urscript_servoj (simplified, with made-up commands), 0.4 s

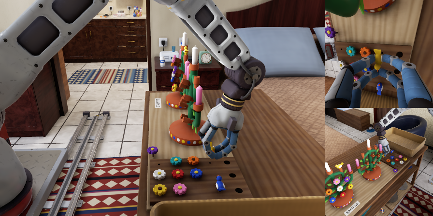R joints -17 44 92 6 57 11, 819 184 80, -23 2 -97, 97 5 -23, 13, tips 18 -14 146, 18 14 146, -18 6 143, -18 -6 143. Torso joints 386. Base. Camera 652 -433 512, 3 90 -42, 100 -4 -1
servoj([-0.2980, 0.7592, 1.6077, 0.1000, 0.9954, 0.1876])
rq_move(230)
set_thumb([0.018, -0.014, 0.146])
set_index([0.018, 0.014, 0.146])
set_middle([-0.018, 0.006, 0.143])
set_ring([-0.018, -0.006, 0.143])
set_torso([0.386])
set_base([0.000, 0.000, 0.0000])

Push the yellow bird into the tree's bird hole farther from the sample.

servoj([-0.3132, 0.6300, 1.6218, 0.0500, 1.0073, -0.2757])
rq_move(255)
set_thumb([0.018, -0.002, 0.141])
set_index([0.018, -0.005, 0.138])
set_middle([-0.018, -0.003, 0.138])
set_ring([-0.018, 0.003, 0.138])
